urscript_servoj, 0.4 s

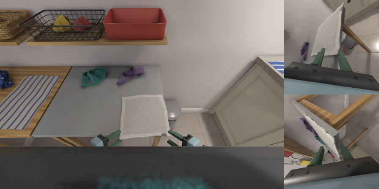R joints 21 63 -70 132 -44 -28 11, 296 -140 28, 66 62 -42, -54 0 -84, 50. L joints -16 32 -22 132 -153 26 96, 298 116 29, 67 -61 -42, -54 -1 -84, 43. Torso joints 485. Base. Head 0 52. Camera 131 0 580, 62 0 -79, 0 -100 0
servoj([0.3682, 1.1031, -1.2134, 2.2973, -0.7633, -0.4867, 0.1925]) # right
rq_move(139) # right
servoj([-0.2785, 0.5519, -0.3773, 2.3029, -2.6724, 0.4565, 1.6816]) # left
rq_move(156) # left
set_torso([0.485])
set_base([0.000, 0.000, 0.0000])
set_head([-0.0004, 0.9079])

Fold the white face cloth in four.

servoj([0.4061, 1.0562, -1.2346, 2.2609, -0.7186, -0.4902, 0.1556]) # right
rq_move(125) # right
servoj([-0.2738, 0.4859, -0.3526, 2.2931, -2.6135, 0.5047, 1.5883]) # left
set_base([0.000, 0.000, 0.0001])
set_head([-0.0004, 0.9057])
